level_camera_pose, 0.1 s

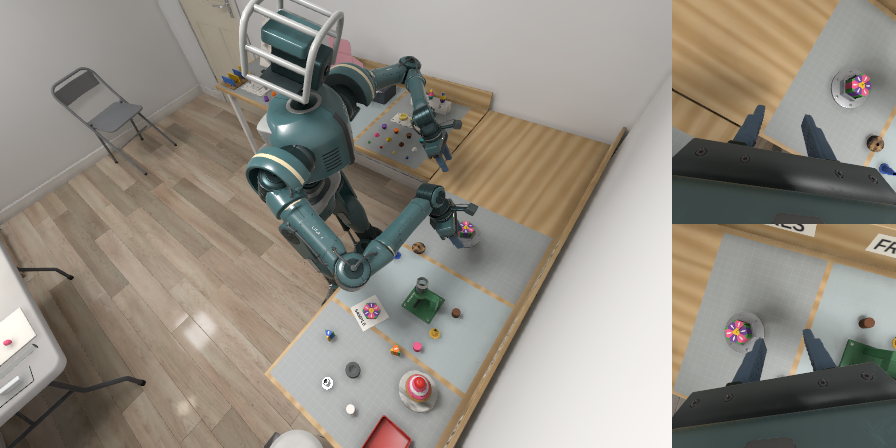R 247 870 559, 46 88 -9, -17 -2 -99, 52. L 274 864 878, 42 89 -16, -37 1 -93, 52. Base. Camera 1024, -12 79 59, 99 15 0
R562717390546588491483498401052 L568716469542589484463501407052 B500500500

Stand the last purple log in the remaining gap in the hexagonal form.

R559715382545589491483498401052
